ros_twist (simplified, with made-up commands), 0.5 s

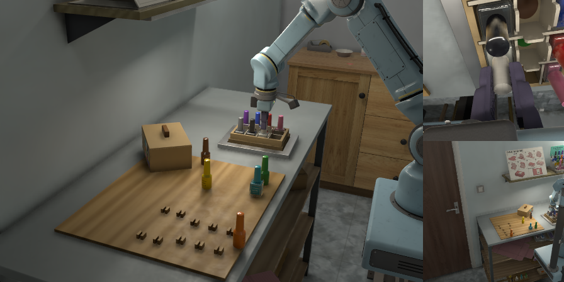R 536 -196 84, -1 0 -100, 10 -99 0, 16. Base. Camera 186 1133 634, 34 -85 -41, -93 -37 2

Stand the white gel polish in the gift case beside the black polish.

twist: {linear: {x: 0.001, y: 0.000, z: -0.009}, angular: {x: 0.00, y: 0.00, z: 0.00}}
gripper: {position: 0.026}
cmd_vel: {linear: {x: 0.000, y: 0.000}, angular: {z: 0.000}}
